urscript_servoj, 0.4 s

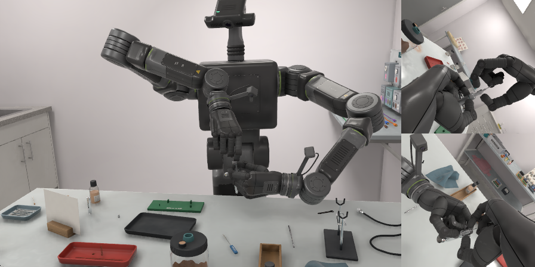R joints 120 26 -117 117 68 -59 87, 446 -37 193, 1 1 -100, 98 22 2, 9, tips 18 29 106, 18 62 108, 6 44 66, -10 42 59, -21 40 53. L joints 78 27 -114 75 -146 -58 -38, 436 -40 176, -65 -73 21, -75 67 2, 0, tips 18 -36 106, 19 -55 108, 7 -45 62, -11 -43 55, -23 -42 51. Torso joints 370. Base. Camera 1377 -72 502, -97 -5 -24, -4 100 -4
servoj([2.1019, 0.4580, -2.0422, 2.0408, 1.1919, -1.0257, 1.5183]) # right
rq_move(231) # right
set_thumb([0.018, 0.029, 0.106]) # right
set_index([0.018, 0.062, 0.108]) # right
set_middle([0.006, 0.044, 0.066]) # right
set_ring([-0.010, 0.042, 0.059]) # right
set_little([-0.021, 0.040, 0.053]) # right
servoj([1.3665, 0.4786, -1.9914, 1.3107, -2.5566, -1.0045, -0.6598]) # left
rq_move(255) # left
set_thumb([0.018, -0.036, 0.106]) # left
set_index([0.019, -0.055, 0.108]) # left
set_middle([0.007, -0.045, 0.062]) # left
set_ring([-0.011, -0.043, 0.055]) # left
set_little([-0.023, -0.042, 0.051]) # left
set_torso([0.370])
set_base([0.000, 0.000, 0.0000])

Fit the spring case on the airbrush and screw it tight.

servoj([2.0338, 0.6115, -2.0237, 1.9387, 1.5539, -0.6565, 0.5374]) # right
rq_move(236) # right
set_thumb([0.017, 0.031, 0.107]) # right
set_middle([0.006, 0.044, 0.074]) # right
set_ring([-0.010, 0.041, 0.064]) # right
set_little([-0.021, 0.040, 0.056]) # right
servoj([1.3677, 0.4785, -1.9913, 1.3111, -2.5566, -1.0043, -0.6590]) # left
set_thumb([0.020, -0.055, 0.095]) # left
set_index([0.024, -0.035, 0.090]) # left
set_little([-0.022, -0.042, 0.050]) # left
set_base([0.000, 0.000, 0.0001])
